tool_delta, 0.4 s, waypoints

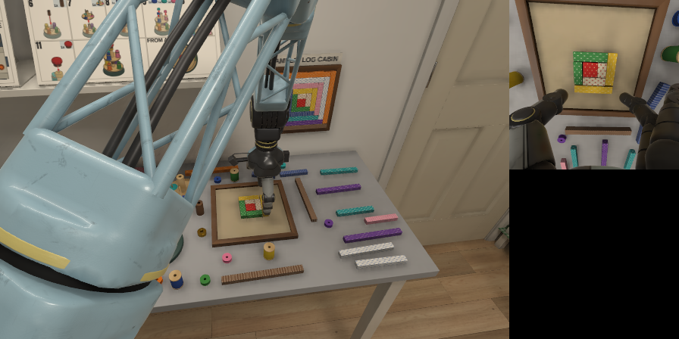R 32 617 645, -1 100 0, -12 0 99, 93, tips 0 -59 176, 30 124 157, 0 57 178, -30 125 157. Camera 679, 0 63 78, 100 -1 0

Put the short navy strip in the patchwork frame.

R480511498499497535472t500514496i500499500m500485492r500500500
